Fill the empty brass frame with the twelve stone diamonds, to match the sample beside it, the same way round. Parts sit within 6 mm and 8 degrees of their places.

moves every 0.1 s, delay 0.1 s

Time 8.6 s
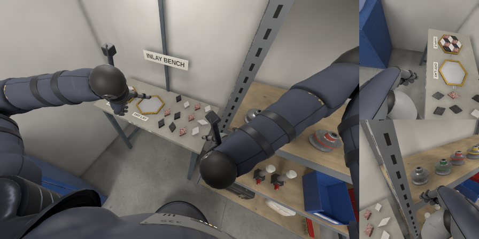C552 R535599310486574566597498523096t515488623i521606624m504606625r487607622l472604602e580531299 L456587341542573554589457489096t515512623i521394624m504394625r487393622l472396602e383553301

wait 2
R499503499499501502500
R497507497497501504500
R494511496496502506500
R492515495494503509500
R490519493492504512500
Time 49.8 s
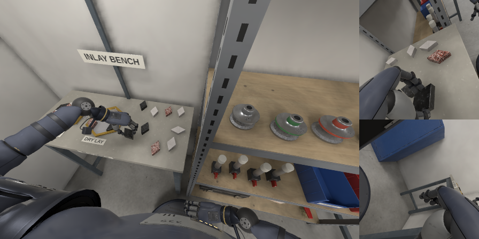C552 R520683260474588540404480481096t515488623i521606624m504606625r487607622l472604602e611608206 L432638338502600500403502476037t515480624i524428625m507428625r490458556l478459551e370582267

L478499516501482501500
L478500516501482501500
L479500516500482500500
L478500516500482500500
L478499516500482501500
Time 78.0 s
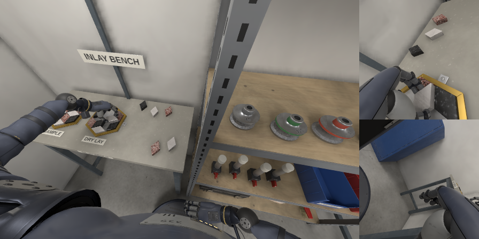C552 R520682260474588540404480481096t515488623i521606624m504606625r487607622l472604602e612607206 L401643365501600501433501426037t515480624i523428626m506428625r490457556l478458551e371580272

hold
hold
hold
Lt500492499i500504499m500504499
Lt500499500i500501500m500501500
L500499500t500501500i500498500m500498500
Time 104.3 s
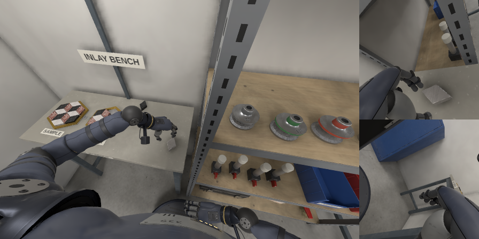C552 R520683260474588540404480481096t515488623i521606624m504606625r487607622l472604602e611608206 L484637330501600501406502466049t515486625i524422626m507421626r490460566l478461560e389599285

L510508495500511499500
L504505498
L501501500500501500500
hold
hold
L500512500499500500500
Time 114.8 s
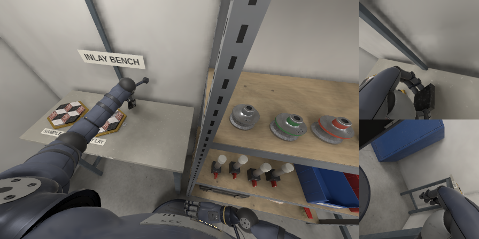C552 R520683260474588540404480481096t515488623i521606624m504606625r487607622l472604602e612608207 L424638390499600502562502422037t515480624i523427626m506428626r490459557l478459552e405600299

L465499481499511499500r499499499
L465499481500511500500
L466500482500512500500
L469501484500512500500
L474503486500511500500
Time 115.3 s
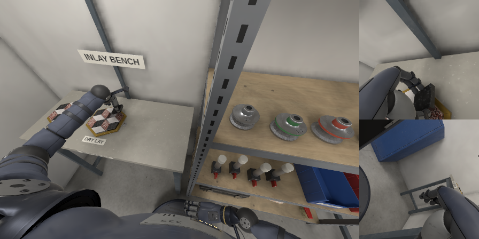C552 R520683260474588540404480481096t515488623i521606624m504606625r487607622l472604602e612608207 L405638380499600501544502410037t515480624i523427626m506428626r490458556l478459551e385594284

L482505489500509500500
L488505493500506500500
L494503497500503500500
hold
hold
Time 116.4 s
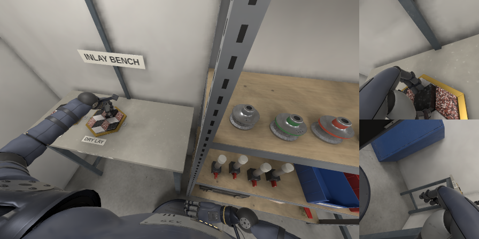C552 R520683260474588540404480481096t515488623i521606624m504606625r487607622l472604602e611608206 L397643376499600501530501405037t515480624i523427626m506428626r490458556l478459551e377589276

L500503500
hold
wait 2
Lt500492499i500504499m500504499
Lt499500500i500501500m500501500
Lt500501500i500498500m500498500
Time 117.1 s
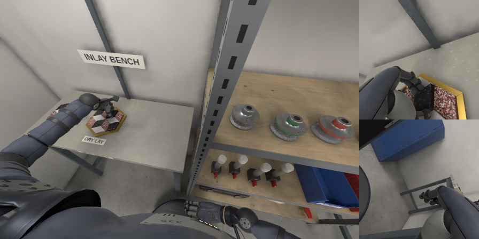C552 R520683260474588540404480481096t515488623i521606624m504606625r487607622l472604602e611608207 L397644376499600501530502405038t515480624i523427626m506428626r490458556l478459551e378590276

L500497500t500502500i500497500m500497500
L500490500t500503500i500496500m500496500
L502481499501500500500r500501502l500501501e493489500
L511473496508502502500t500504500i500496500m500495500r500502506l501503503
L521468492514503504500r500500505l501502505
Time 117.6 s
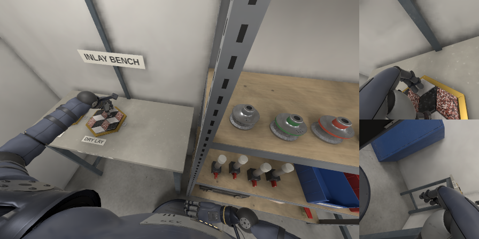C552 R520683260474588540404480481096t515488623i521606624m504606625r487607622l472604602e611608206 L397640376499600502530502405045t515484625i523423626m506423626r490458556l478459551e376587276

L532468489517503504500i500497500r500500503l501501503
L539471487518503503500t500502500i500497500m500498500r500500502l500500502
L544476487517503504500r500500502l500500502
L547480487517503504500t500502500i500498500m500498500r500500502
L549483486518504504500r500500502
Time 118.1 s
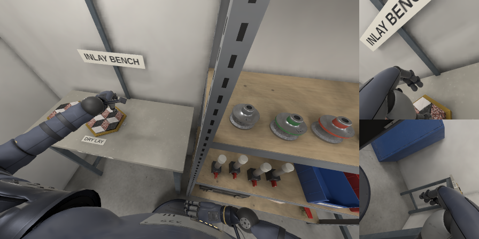C552 R520682260474588540404480481096t515488623i521606624m504606625r487607622l472604602e612607207 L415623372493594533524534409053t515487625i523419626m506419626r490459562l478461556e373587269

L550485485518504504500t500502500i500498500m500498500r500500502l501500502
L550488485518503504500r500500502e526535498
L549491486518503504500t500502500i500498500m500498500e529535498
L547493487518503504500r500501501l500500501e530533495
L543495488517503503500t500502500i500499500e530530494
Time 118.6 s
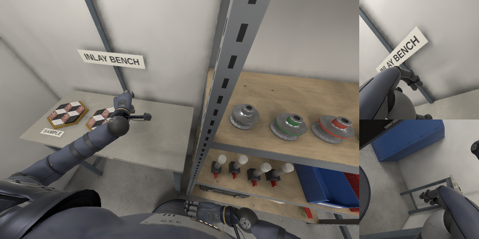C552 R520683260474588540404480481096t515488623i521606624m504606625r487607622l472604602e611608207 L442614364490576564514565425058t515489625i523417626m506417626r490459565l479461559e385605267

L537497489515503503500i500499500e525523494
L529499492513503503500
L516500496508502502500
hold
L500501500
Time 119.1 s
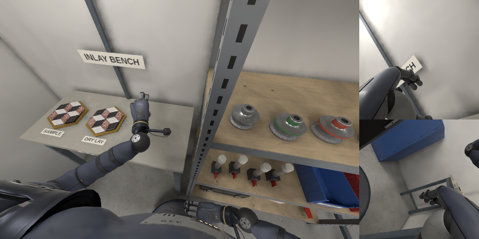C552 R520683260474588540404480481096t515488623i521606624m504606625r487607622l472604602e611608207 L459611360489557581507582443060t515491625i524415626m506416626r490460566l479461559e397616264

hold
hold
hold
hold
hold
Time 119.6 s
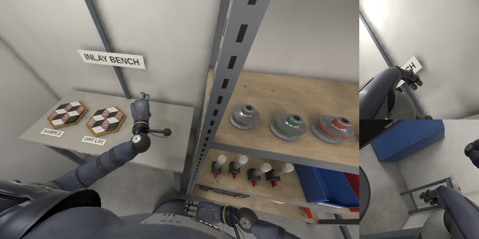C552 R520683260474588540404480481096t515488623i521606624m504606625r487607622l472604602e611608207 L459612360489557581507582443060t515491625i524415626m506416626r490460566l479461559e397616264

hold
hold
hold
hold
hold
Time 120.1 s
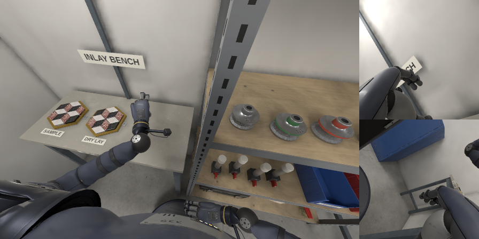C552 R520683260474588540404480481096t515488623i521606624m504606625r487607622l472604602e611608207 L459612360490557581507582443060t515491625i524415626m506416626r490460566l479461559e397616264

done
